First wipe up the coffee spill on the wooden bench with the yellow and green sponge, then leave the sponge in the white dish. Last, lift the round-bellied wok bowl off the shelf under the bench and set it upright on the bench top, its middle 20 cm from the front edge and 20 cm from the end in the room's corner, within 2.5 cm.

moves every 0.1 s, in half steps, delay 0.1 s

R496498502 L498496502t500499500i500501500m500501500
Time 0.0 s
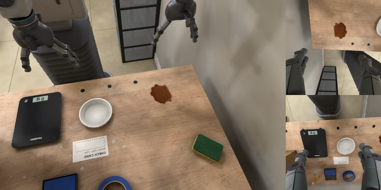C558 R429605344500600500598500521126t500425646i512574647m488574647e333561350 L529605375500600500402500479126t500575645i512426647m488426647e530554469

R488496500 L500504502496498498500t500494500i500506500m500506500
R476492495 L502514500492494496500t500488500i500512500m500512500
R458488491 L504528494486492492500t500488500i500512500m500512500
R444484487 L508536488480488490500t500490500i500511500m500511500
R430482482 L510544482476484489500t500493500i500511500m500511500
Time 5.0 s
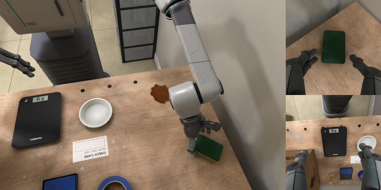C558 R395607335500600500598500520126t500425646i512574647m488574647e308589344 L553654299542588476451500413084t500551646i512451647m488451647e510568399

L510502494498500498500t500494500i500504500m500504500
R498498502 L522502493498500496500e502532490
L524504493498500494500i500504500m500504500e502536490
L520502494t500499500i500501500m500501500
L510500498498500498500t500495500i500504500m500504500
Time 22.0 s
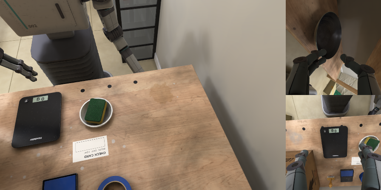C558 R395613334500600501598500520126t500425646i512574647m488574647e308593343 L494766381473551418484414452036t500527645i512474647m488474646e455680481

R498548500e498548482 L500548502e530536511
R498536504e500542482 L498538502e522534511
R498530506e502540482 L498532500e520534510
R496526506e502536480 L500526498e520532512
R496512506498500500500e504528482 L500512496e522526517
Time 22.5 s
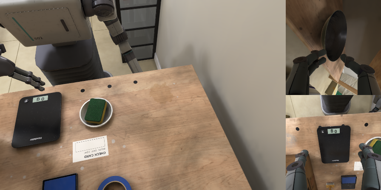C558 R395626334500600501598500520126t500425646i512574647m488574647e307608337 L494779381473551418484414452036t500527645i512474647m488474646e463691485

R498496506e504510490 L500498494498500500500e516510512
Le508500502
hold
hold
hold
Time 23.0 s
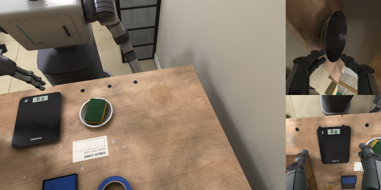C558 R395626335500600500598500520126t500425646i512574647m488574647e308609336 L495779380473550418484413452036t500527645i512474647m488474646e466692487

L494510492500496500500
L488522484500494500500
L481534474500492500500
L477546465500490500500
L473558457500488500500
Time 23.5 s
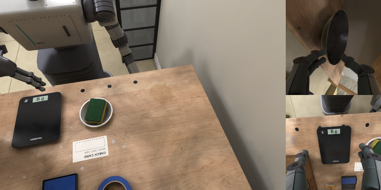C558 R395626335500600500598500520126t500425646i512574647m488574647e308609336 L492785376477550417487413452036t500527645i512474647m488474646e463694483

L473562455500490500500
L479558457500494498500
L487550464500496498500
L493540472
L493534476
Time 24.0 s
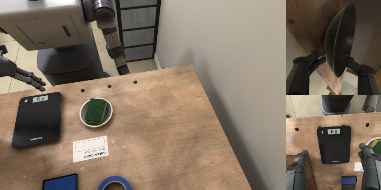C558 R395626334500600500598500520126t500425646i512574647m488574647e308609336 L487801365482549415490413452036t500527645i512474647m488474646e457702465

L495530478502500500500
L494530480
L496524484
L498516488
L498508494
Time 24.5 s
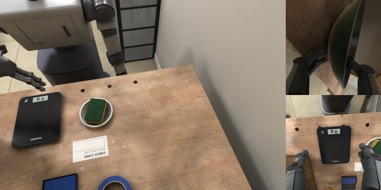C558 R395626334500600500598500520126t500425646i512574647m488574647e308609336 L486809359482550415490413451036t500527645i512474647m488474646e459703451

hold
hold
hold
Lt500495500i500505500m500504500
hold
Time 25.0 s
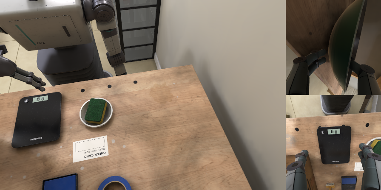C558 R395626335500600500598500520126t500425646i512574647m488574647e308609336 L485810358482550415490413451036t500527645i512474647m488474646e459704449

Lt500495500i500505500m500504500
Lt500495500i500505500m500504500
Lt500495500i500505500m500504500
Lt500495500i500505500m500504500
Lt500495500i500505500m500504500
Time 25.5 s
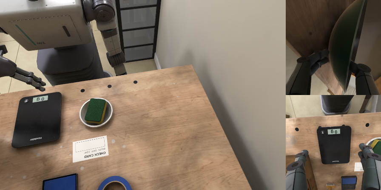C558 R395626335500600500598500520126t500425646i512574647m488574647e308609336 L485810358482550415490414451020t500518645i512482647m488480646e459704449

Lt500495500i500505500m500504500
Lt500495500i500505500m500504500
Lt500495500i500501500m500504500
Lt500495500m500504500
L500496500t500495500i500499499m500504500
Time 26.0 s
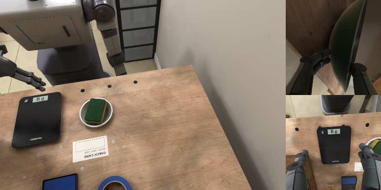C558 R395626335500600500598500520126t500425646i512574647m488574647e308609336 L485810359482550415490414451008t500511645i512486647m488486646e459704449

Lt500495500m500504500
Lm500502500
Lt500493497i500507498m500506498
Lt500486491i500514495m500513494
Lt500480487i500519492m500518491
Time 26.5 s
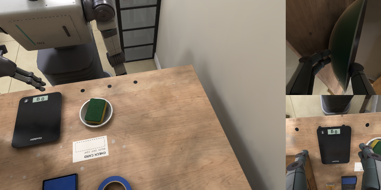C558 R395626335500600500598500520126t500425646i512574647m488574647e308609336 L486810358482550415490414451002t500506645i512487646m488488647e459704449

Li500517493
L500490502
L500478504
L500464510
L500452520496502500500
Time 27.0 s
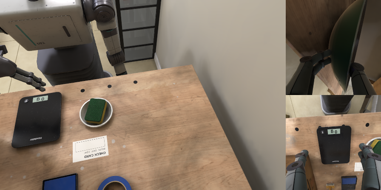C558 R395626334500600501598500520126t500425646i512574647m488574647e308609336 L486808359482551416489414450000t500505644i512488646m488489646e459703451

L501442536496504500500
L501432556496504502500
L500432572494506502500
L502436582492508502500
L502442586490508502500
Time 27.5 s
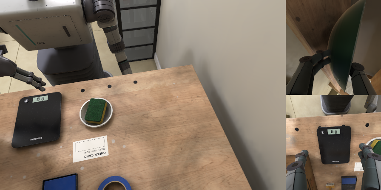C558 R395626335500600500598500520126t500425646i512574647m488574647e308609336 L486794373480554418487416448001t500505644i512487646m488488646e458699474

L502448590492508502500
L504450592492506502500
L504452590492506502500e483466554
L504450588492506502500e483464550
L508448590492506504500
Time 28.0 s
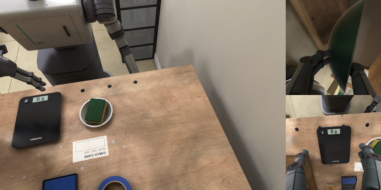C558 R395626335500600500598500520126t500425646i512574647m488574647e308609336 L486782397475553419484415450001t500505644i512487646m488487646e457688495

L510446588492504504500
L512444586494504502500
L514442582
L518440582492502502500
L518438580492502504500
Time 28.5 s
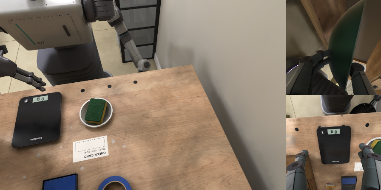C558 R395626335500600500598500520126t500425646i512574647m488574647e308609336 L489768420472553420482415450001t500505644i512487646m488487646e454674510

L520434581
L520434577
L522434577
L524432575
L524430573492502502500
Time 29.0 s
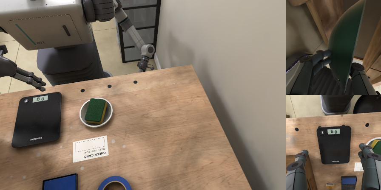C558 R395626335500600500598500520126t500425646i512574647m488574647e308609336 L495752441471553420482415450001t500505644i512487646m488487646e452658521

L524428573
L524428569t500482490i500518493m500519492e484466514
L522428565e472490501
L521432559e466504495
L515444546494502504500e470516491
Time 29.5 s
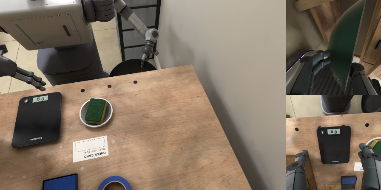C558 R395626335500600500598500520126t500425646i512574647m488574647e308609336 L502734460470553420481415451001t500506644i512487646m488488646e448647526

L513448536e478518491
Re498494502 L507464528e488516494
L506476520e492514494
Re504510496 L504484508e498514494
L500488502e500510496
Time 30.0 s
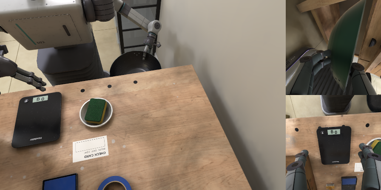C558 R395626335500600500598500520126t500425646i512574647m488574647e308609336 L505725467470553421482415451002t500506644i512487646m488487646e441648524

Le502506498
hold
L498494502492500502500
L500494502490500504500
hold
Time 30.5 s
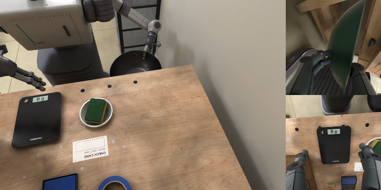C558 R395626335500600500598500520126t500425646i512574647m488574647e308609336 L505725468470552420481415451002t500506644i512487646m488487646e441649524

hold
L500488502492500502500e496508498
L502478504e492510496
L504472506492500504500e490512496
L504470506e492508498
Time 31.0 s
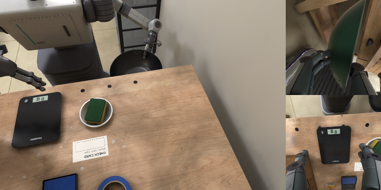C558 R395626335500600500598500520126t500425646i512574647m488574647e308609336 L506722468469551419482414453001t500506644i512487646m488487646e441649524

L508458508492498502500e490504498
L514444512e484510496
L518426514492496504500e486500500
L522412517492496504500e492482508
L524404519492496504500e496488506
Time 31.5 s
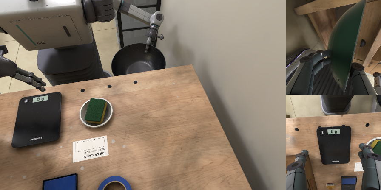C558 R395626334500600500598500520126t500425646i512574647m488574647e308610336 L509709470471550418483413453001t500506644i512487646m488487646e437650523

L526400519494496502500i500519492e498500500
L526398515492494502500e500490504
L526398511492494504500e504478510
L526394509492494504500e510490506
L524396509492494502500e512506500
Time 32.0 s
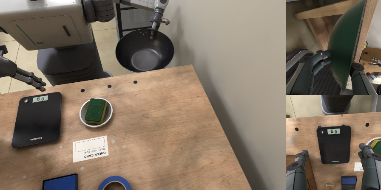C558 R395626334500600500598500520126t500425646i512574647m488574647e308609336 L517683474475550417486413452002t500506644i512487646m488487646e437644525

L524398505492494502500e516496504
L524396497492494502500e524498505
L524396491492494502500e528506503
L524398483490494502500e530498505
L521404466490494502500e534508501
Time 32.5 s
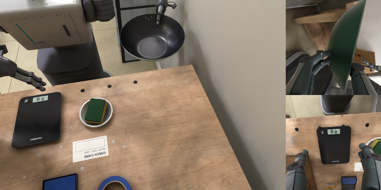C558 R395626335500600500598500520126t500425646i512574647m488574647e308609336 L524656473480550416488413452002t500506644i512487646m488487646e442642527

L517416448492492502500e536518497
L512440428492492502500e530526495
L506462412492492502500e534542487
Re502506498 L500480406492494502500e534548485
Re502508498 L498488402490494502500e532534487
